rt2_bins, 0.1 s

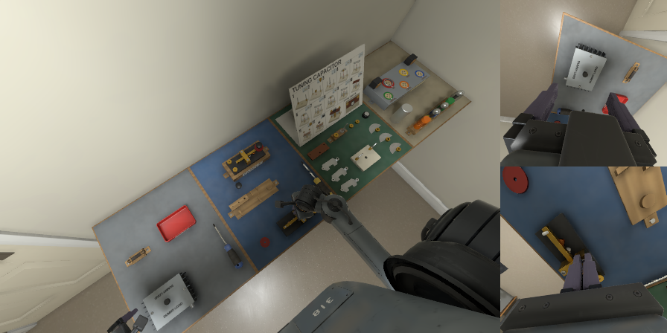R 223 -280 59, 0 0 -100, 92 -40 0, 7. L 221 325 219, 11 -9 -99, 99 14 10, 94. Base. Head -36 69. Camera 205 -33 956, 29 -22 -93, -59 -81 0

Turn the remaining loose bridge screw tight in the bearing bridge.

0 128 128 128 128 128 128 195 128 128 128 128 128 128 0 128 128 128 128 128
